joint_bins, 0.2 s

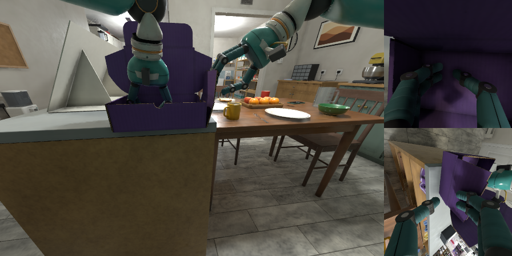R joints 65 69 -30 105 100 -64 -51, 542 -158 228, 27 65 -71, -18 76 63, 30, tips 0 -24 145, 12 23 146, -12 23 147. L joints 109 39 -82 93 -108 84 -14, 565 38 152, 36 11 -93, -4 -99 -13, 18, tips 0 17 144, 12 -18 147, -12 -18 147. Torso joints 429. Base. Camera 192 -16 251, 91 -16 -38, -17 -98 0

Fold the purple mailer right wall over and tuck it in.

138 122 120 132 115 126 144 62 128 128 128 128 128 128 128 128 128 128 128 128 128 128 128 128 80 128 128 128 128 128 128 128 128 128 128 128 128 128
